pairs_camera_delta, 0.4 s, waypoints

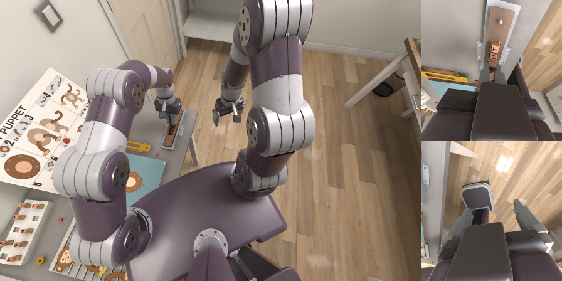R 69 -94 744, 0 42 91, 92 -37 17, 94. L -176 -90 795, -4 57 82, 98 18 -8, 13. Base. Camera 762, 0 -42 -91

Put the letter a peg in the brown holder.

R: position x=+0 y=+0 z=+0 rotation rx=+0.0 ry=+0.1 rz=+0.0 | L: position x=-1 y=+1 z=-1 grip=-13 | base forward=+0 left=+0 turn_left=+0.0
